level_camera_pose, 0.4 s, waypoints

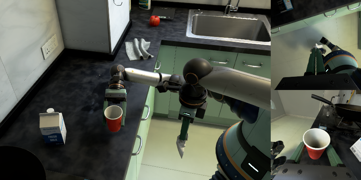R -82 697 650, -4 40 -92, -100 1 5, 59. L 142 563 479, -2 100 2, 38 -2 93, 2. Camera 782, 0 63 77, 100 0 0
R479674412496540408400501505059 L535641370498600502538498593002

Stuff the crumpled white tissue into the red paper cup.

R479673412497539408400500504057 L535641370498600502538498593000
